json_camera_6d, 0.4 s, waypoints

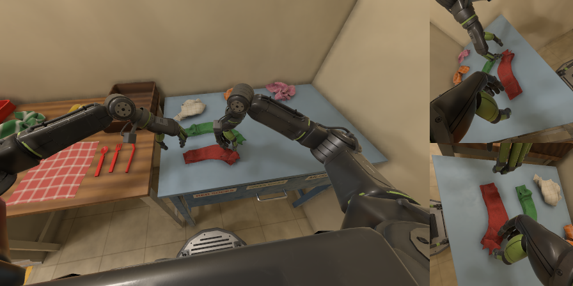R 58 16 589, 35 77 54, -70 -17 69, 32, tips 15 23 124, 21 70 125, 4 70 125, -12 70 121, -28 72 109. L -159 10 573, -1 62 78, -96 22 -18, 44, tips 15 -17 124, 21 -76 126, 4 -76 125, -13 -76 122, -28 -79 109. Base. Head -8 52. Camera 1374, 0 -61 -79
{"right": {"position": [0.058, 0.016, 0.589], "rotation": [-0.622, 0.617, -0.482, -0.702, -0.167, 0.692], "gripper": 0.032, "thumb": [0.015, 0.023, 0.124], "index": [0.021, 0.070, 0.125], "middle": [0.004, 0.070, 0.125], "ring": [-0.012, 0.070, 0.121], "little": [-0.028, 0.072, 0.109]}, "left": {"position": [-0.159, 0.010, 0.573], "rotation": [0.284, 0.753, -0.593, -0.959, 0.216, -0.185], "gripper": 0.044, "thumb": [0.015, -0.017, 0.124], "index": [0.021, -0.076, 0.126], "middle": [0.004, -0.076, 0.125], "ring": [-0.013, -0.076, 0.122], "little": [-0.028, -0.079, 0.109]}, "base": [0.000, 0.000, 0.000], "head": [-0.140, 0.909]}

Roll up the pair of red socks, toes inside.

{"right": {"position": [0.103, 0.044, 0.559], "rotation": [-0.624, 0.612, -0.486, -0.781, -0.488, 0.389], "gripper": 0.033, "thumb": [0.015, 0.023, 0.124], "index": [0.021, 0.070, 0.125], "middle": [0.004, 0.071, 0.125], "ring": [-0.013, 0.070, 0.122], "little": [-0.028, 0.072, 0.109]}, "left": {"position": [-0.159, 0.010, 0.573], "rotation": [0.284, 0.754, -0.592, -0.959, 0.216, -0.186], "gripper": 0.044, "thumb": [0.015, -0.017, 0.124], "index": [0.021, -0.076, 0.126], "middle": [0.004, -0.076, 0.125], "ring": [-0.013, -0.077, 0.122], "little": [-0.028, -0.079, 0.109]}, "base": [0.000, 0.000, 0.000], "head": [-0.141, 0.909]}
